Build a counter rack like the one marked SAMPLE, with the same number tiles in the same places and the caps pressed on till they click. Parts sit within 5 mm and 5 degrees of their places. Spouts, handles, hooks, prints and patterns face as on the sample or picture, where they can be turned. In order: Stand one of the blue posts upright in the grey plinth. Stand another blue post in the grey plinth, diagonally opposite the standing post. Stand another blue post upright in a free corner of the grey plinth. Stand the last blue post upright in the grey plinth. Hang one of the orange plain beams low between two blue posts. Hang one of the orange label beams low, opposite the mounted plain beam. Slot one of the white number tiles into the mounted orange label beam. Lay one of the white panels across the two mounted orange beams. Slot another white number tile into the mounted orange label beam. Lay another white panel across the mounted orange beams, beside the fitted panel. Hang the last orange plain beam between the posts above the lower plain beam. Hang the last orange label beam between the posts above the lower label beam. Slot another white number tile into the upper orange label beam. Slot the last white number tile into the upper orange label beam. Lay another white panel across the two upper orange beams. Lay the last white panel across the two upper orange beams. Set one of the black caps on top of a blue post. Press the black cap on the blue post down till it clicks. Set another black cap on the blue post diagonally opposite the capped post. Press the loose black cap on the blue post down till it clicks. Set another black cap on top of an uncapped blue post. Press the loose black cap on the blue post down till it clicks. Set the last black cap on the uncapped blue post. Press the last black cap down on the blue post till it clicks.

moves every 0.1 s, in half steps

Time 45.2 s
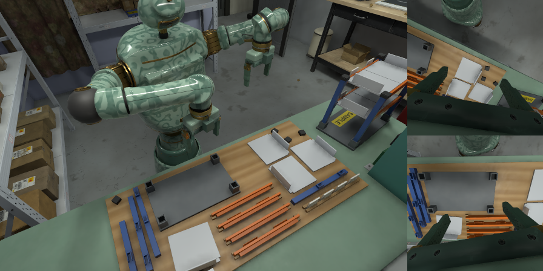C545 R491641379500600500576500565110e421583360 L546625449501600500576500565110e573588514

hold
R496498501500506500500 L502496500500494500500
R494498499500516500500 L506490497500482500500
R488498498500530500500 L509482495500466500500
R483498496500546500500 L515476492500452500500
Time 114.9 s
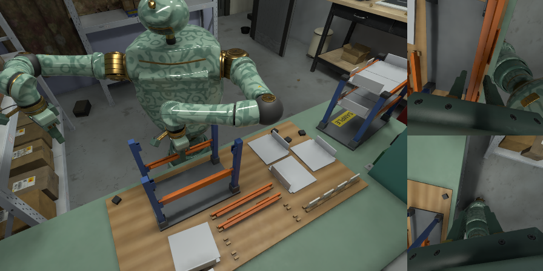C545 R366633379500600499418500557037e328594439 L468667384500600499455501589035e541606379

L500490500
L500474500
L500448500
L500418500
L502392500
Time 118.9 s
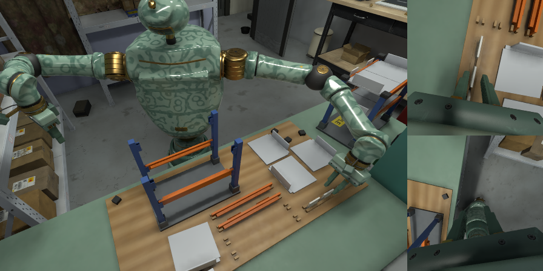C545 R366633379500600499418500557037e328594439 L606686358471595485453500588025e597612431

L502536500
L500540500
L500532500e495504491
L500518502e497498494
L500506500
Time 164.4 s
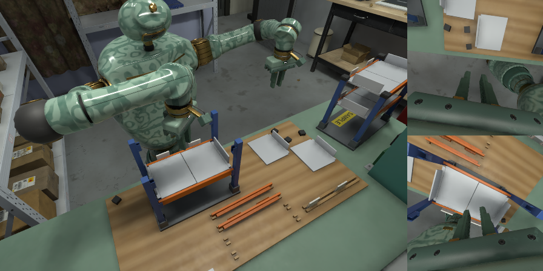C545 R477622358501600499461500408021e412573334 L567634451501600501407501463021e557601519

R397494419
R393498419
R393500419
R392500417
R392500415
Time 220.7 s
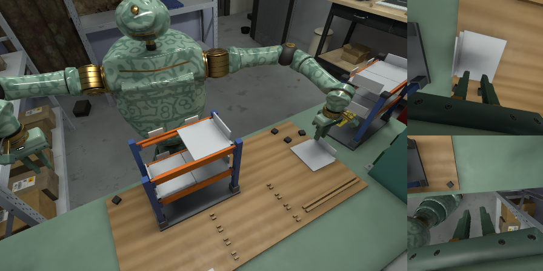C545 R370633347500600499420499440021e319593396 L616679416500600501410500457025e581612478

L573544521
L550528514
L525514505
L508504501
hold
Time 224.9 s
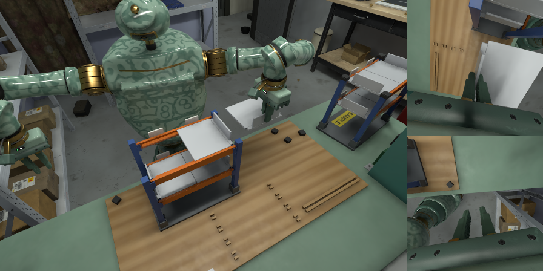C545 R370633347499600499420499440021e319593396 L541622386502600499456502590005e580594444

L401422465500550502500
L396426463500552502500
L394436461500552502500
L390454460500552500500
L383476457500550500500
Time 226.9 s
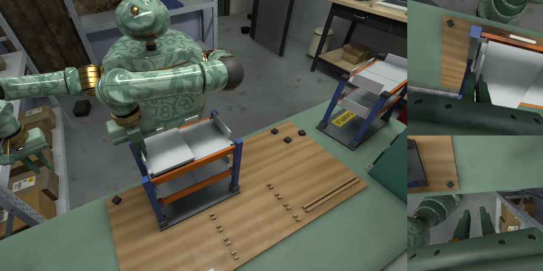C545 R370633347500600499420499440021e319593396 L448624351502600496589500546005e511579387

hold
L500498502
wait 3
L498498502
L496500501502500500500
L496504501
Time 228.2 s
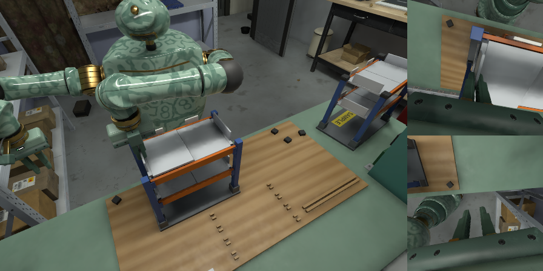C545 R370633347500600499420499440021e319593396 L447627351502600496589500546005e510581386

L499502504502498500500
L500506502504500501500
L502508500504500501500
L502506500504500501500
hold
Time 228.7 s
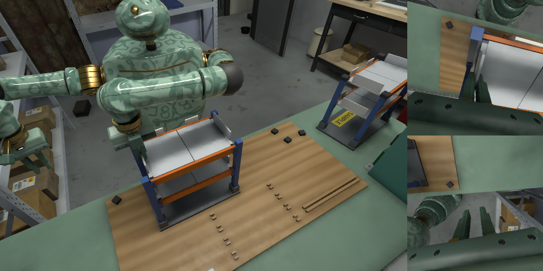C545 R370633347500600499420499440021e319593396 L447628351501600498589500546005e510582385

hold
hold
hold
hold
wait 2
L502500502500500500516
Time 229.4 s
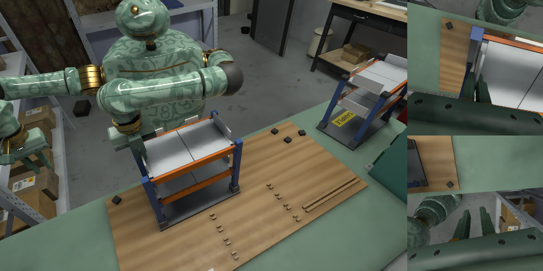C545 R370633347500600499420499440021e319593396 L447628351501600499589499546005e510582385

hold
hold
hold
R504506501500504500500 L498490502
R513520504500514500500 L500476502
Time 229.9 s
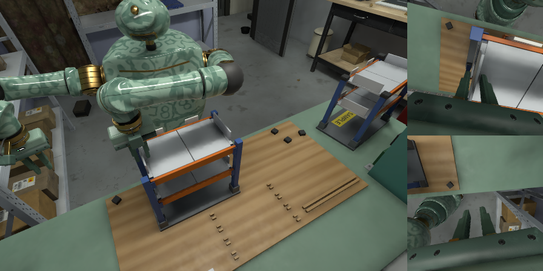C545 R371634347500600499418499442021e319593396 L447627351501600499589499546021e510582386

R523540507500524500500 L506456503500498500500e501482508
R532558512500534500500 L515440506500494500500
R538570513500542500500 L542440515500486500500
R540574513500546500500 L576460526500476500500
R544578512500548498526 L606482537500466500500
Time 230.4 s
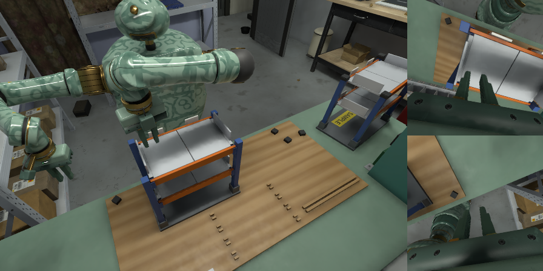C545 R380651350499600500403499474023e321597392 L459615355501600499582500557021e518575389

R546578514498548498500 L620494541500462500500
R544578514498550500500 L626498542502460500500
R542578515500550500500 L625500544502458500500e612514552
R544580512500550498500e527520462 L625500544502458498500e607518561
R544580512500550498500 L627502544502460498500e600518570
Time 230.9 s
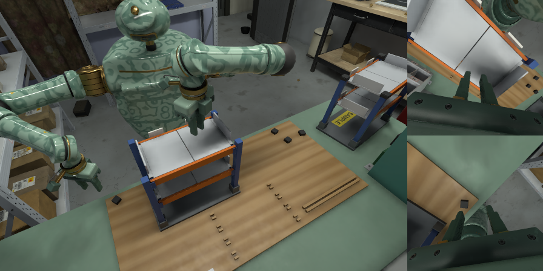C545 R392673353500600500402500519047e326602383 L492615366501600499556500583021e548578402

R544580514498550500500 L625504544502460498500e593520577
R544582514498552500500 L625508546500458500500e588522587
R540570511500544498500 L623520545500458500500
R529550508500534498500 L621534543502458498500
R517530506500520500500 L616546541502458498500
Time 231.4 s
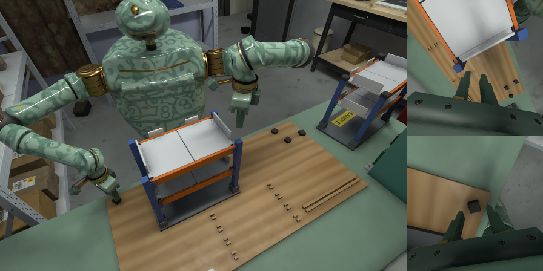C545 R401690356500600500415500553047e335611374 L521619376500600499525501597021e571585425

R506512503500508500500 L616550541502458498500
L614550542502460498500
L612550542500460498500
L599544535500466498500
L574534527500474498500
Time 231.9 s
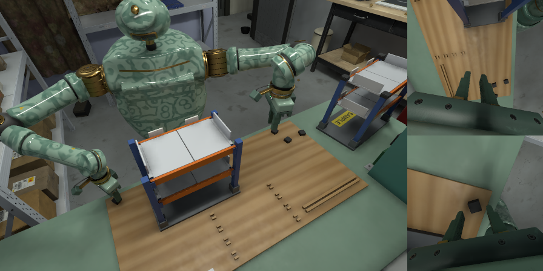C545 R402692356500600500417500556047e336612373 L552632387501600499487501599021e581597449

L544520514502484498500
L517508506
L504502501
L500500502500500500500
hold
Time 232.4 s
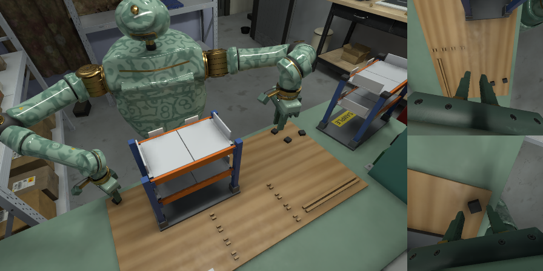C545 R402692356500600500417500556047e336612373 L556634389501600500482500598021e582599453

R500510500498502500500
R500528498
R498538498
R498538500
R500526502
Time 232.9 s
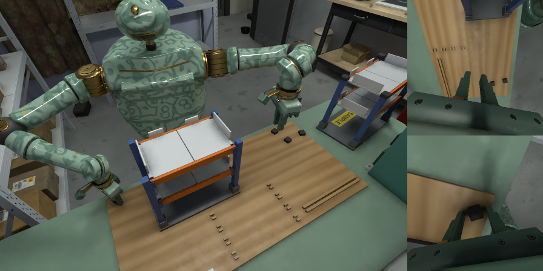C545 R402700355500600499417500556047e337616372 L556634388501600500482500598021e582599453

R500512500
hold
hold
R500498502500500500460
R500498502500500500460
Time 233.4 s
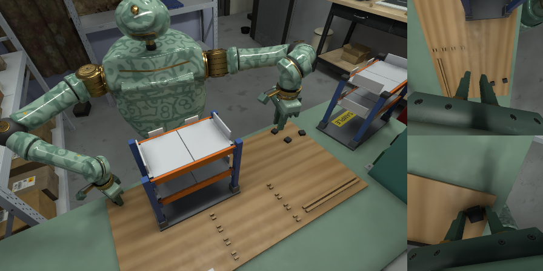C545 R402701356500600499417500556028e338616372 L556634388501600500482500598021e582599453

R500498500500500500460
R500500500500500500490
R500500500500500500490
R500500502500500500490
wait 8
R498494500
R498482500
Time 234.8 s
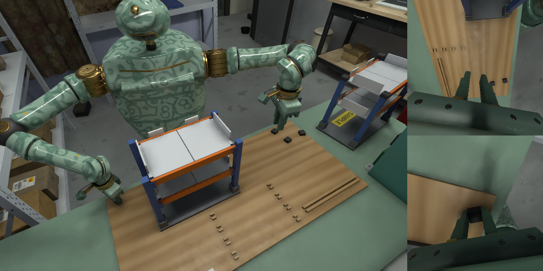C545 R402700356500600499417500556026e338616372 L556634388501600500482500598021e582599453

R500456500500494500500
R500430502500486500500
R500402502500476500500
R500382502500468500500e487436512
R500374502500462500500
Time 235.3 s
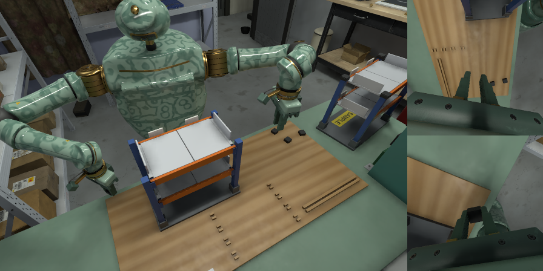C545 R402680356500600498409501542026e334606375 L556634389501600500482500598021e582599453

R502372502500460502500
R511374505500458502500
R523376509502458502500
R538380515502460500500
R551384518500460500500e543430488
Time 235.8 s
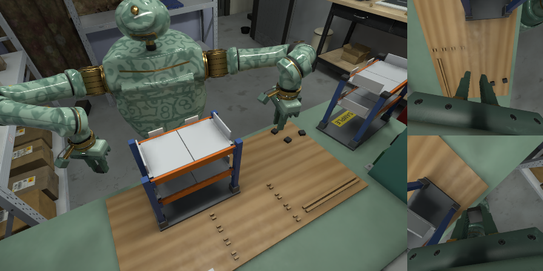C545 R407646358500600498400500506026e336590376 L556634388501600500482500598021e582599453

R557384519500458500500
R559386521500458500500
R566398524502460500500
R574416527502460500500
R580454528500464500500
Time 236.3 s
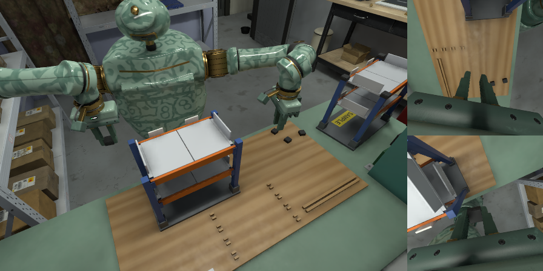C545 R423619364500600499405500469026e352572373 L556634389501600500482500598021e582599453

R576490526500470500500
R553510517500480498500
R525516509500490498500
R506512503
hold
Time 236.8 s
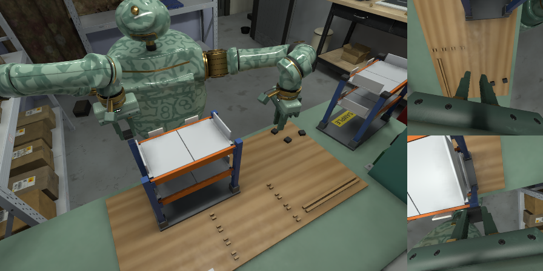C545 R435620368500600498411500454026e362570369 L556634388501600500482500598021e582599453

hold
hold
R502504500502500500500
R502510500
R502516500
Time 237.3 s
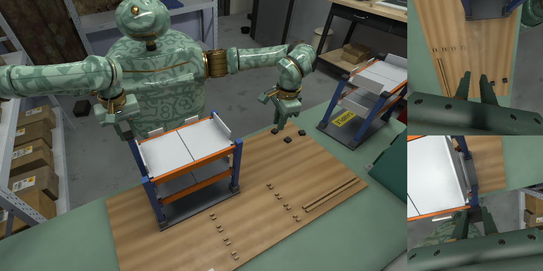C545 R435621367500600499411500454026e363571368 L556634389501600500482500598021e582599453

R502520500
R500522500
R498518500
R500512500
R500508500
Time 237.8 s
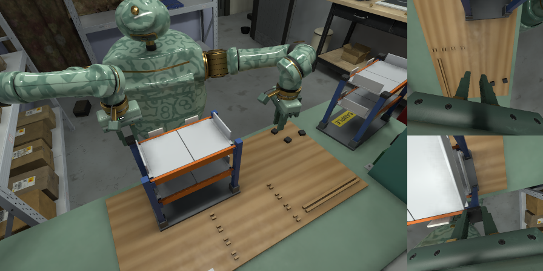C545 R435626367500600499411500454026e363574367 L556634388501600500482500598021e582599453

hold
R500502502
R500500502
hold
hold
R498504500
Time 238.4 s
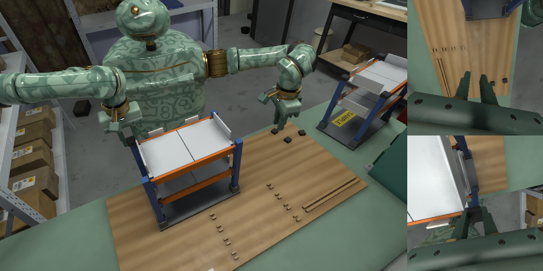C545 R436626367500600499411500454026e363574367 L556634388501600500482500598021e582599453

R498508500500500500510
R500506502
R500502502
hold
R498496500
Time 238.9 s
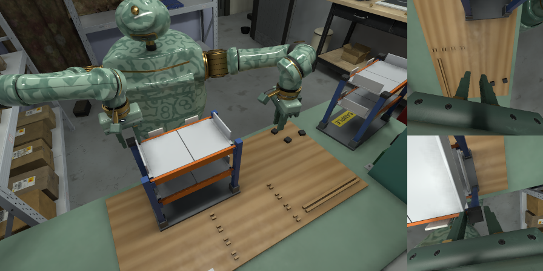C545 R435628367500600499411500454036e363575366 L556634389501600500482500598021e582599453

R498478500
R498460502
R499468504
hold
hold
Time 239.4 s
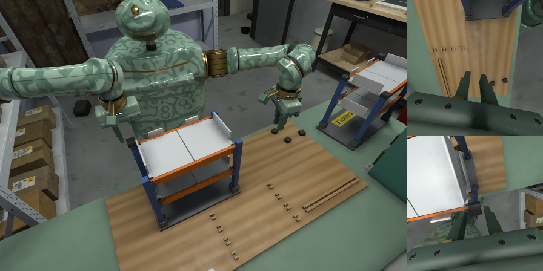C545 R435622368500600499411500454036e362572368 L556634389501600500482500598021e582599453

R500500500500500500471
R500500500
hold
hold
R498502500
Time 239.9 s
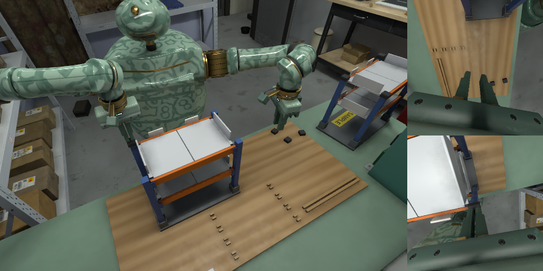C545 R435622367500600499411500454004e362572368 L556634388501600500482500598021e582599453

R498510502
R500518502
R500522502
R500524502
R498526500
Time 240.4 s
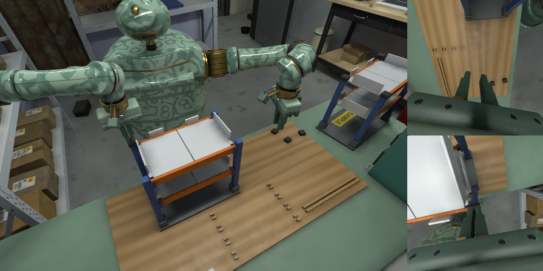C545 R435624368501600499411500454004e362573367 L556634389501600500482500598021e582599453

R498528498
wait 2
R498530498
R498532498
hold
R499500496500500500500 L499500496
hold
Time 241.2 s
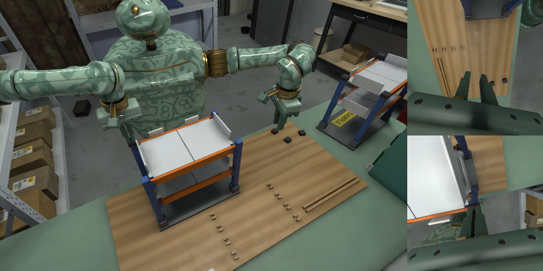C545 R435624368500600499411500454004e362573367 L556634389501600500482500598021e582599453

hold
hold
hold
hold
R500502500
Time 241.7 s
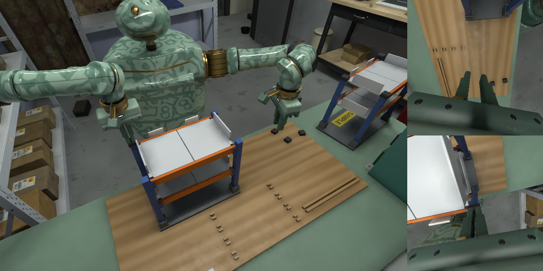C545 R435624367501600498411500454005e362573367 L556634388501600500482500598021e582599453

R498500500 L501502504
R494494499 L510516515500496500500
R483488496 L520536528500492500500
R456488488 L534560548500486500500
R425496480 L547580565500482500526
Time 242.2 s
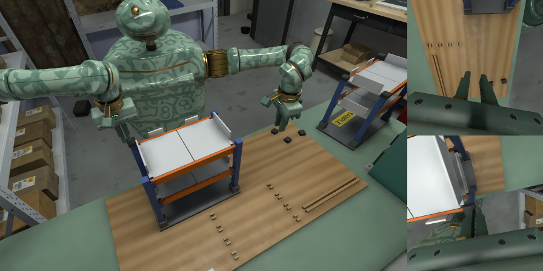C545 R431623366501600499411500454004e358573369 L560641394501600500477500597021e583604461

R399510471 L552592574500480500500
R389518466 L554594576500480500500
R384522465 L554594576500480500500
R382524463500500502500 L554594576500478500500e471530586
R382524465e427538558 L554594574500478498500e470528577
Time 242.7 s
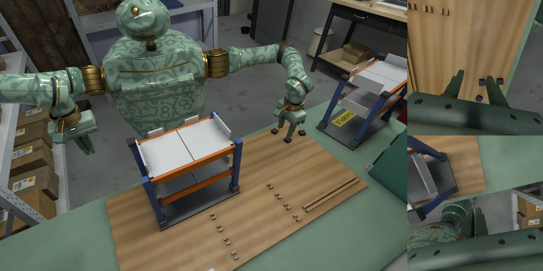C545 R402627357501600499411501454004e334583381 L575666414500600500459500591047e578613487

R382524463e435536559 L556594573500480498500e467526569
R386522464500500502500 L554590574500480498500e467520559
R391522466 L552590572500480500500e471520544
R414518473 L541570555500484500500e480516529
R443510481 L527546537500490498500
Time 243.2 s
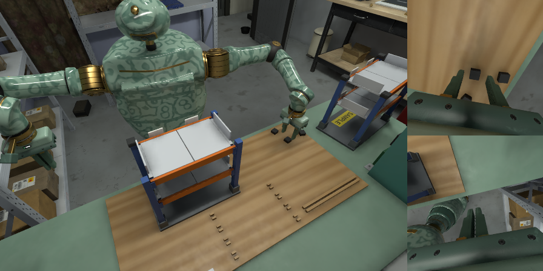C545 R374633348501600500411501455004e320593395 L588690432500600500444500583047e570619501

R473504491 L514522518
R490500497
L500500500
hold
hold
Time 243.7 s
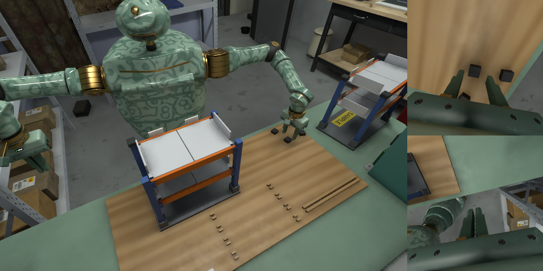C545 R370634347500600499411500455004e319594396 L590693435501600500442501581047e569619502

hold
hold
L500498498
hold
L500500500
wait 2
L500518500500498502500
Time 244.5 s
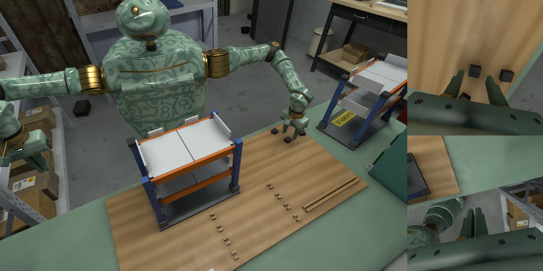C545 R370634347500600499411500455004e319594396 L590693434501600500442501582047e569619502

L502536500
L502540500
L500534500e501514494
L500518500e500510498
L500506500
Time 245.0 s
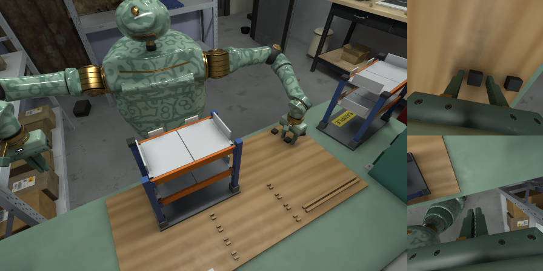C545 R370634347500600499411500455004e319594396 L590701434500600500441500581047e570621500

hold
hold
L500498500500500500460
L500498500500500500460
L500498500500500500461
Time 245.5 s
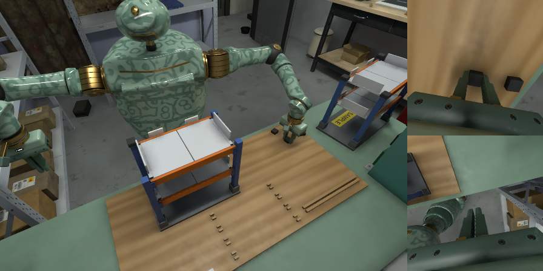C545 R370634347500600499411500455004e319594396 L590701434500600500441500581026e571621499

hold
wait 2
L500492500
L498480500
L491458493500508500500
L482438484500518500500
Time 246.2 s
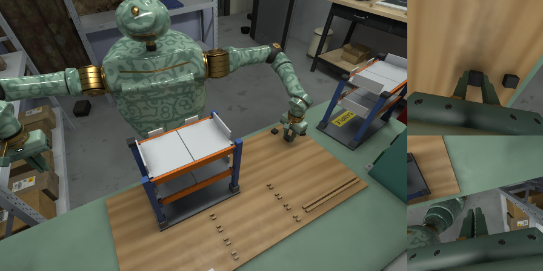C545 R370634347500600499411500455004e319594396 L590698434500600500442500581026e570620500

L465416466500530500500e509482491
R500500500 L452402454500542500500e516484480
Re500500500 L445394447502550500500e522478467
L445396447502550502500e526478454
Re502498500 L442396443500552502500e529478444
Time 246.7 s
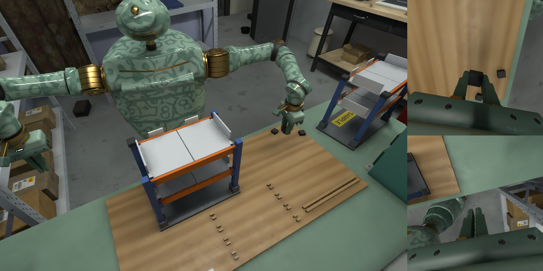C545 R370634347500600499411500455004e319594396 L578671422501600500477500597026e574615494

L440400441500552502500e530476434
L433410436500552502500e532480417
L428418429500552500500
L421428423500552500500
L417432420500552502500
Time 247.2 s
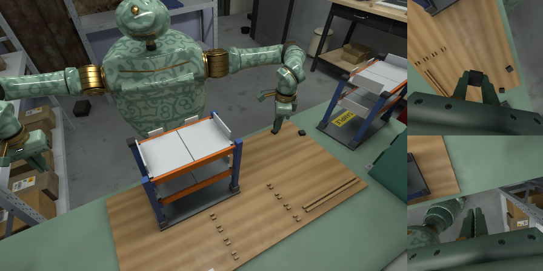C545 R370634347500600499411500455004e319593396 L560648404501600500524499597026e582608471

L417432418500552502500
L419434420500550502500
L419436422498550500500
L419434422498550500500
L419434422500550500500
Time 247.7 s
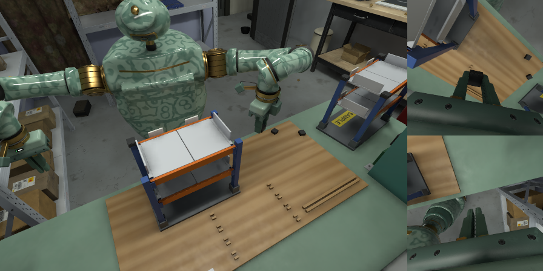C545 R370634347500600499411500455004e319593396 L538631383501600500565499576026e579596438

L419436422500550502500
L426448431498546502500
L440464443496538501500
L465486464498522500500
L484502484498510500500
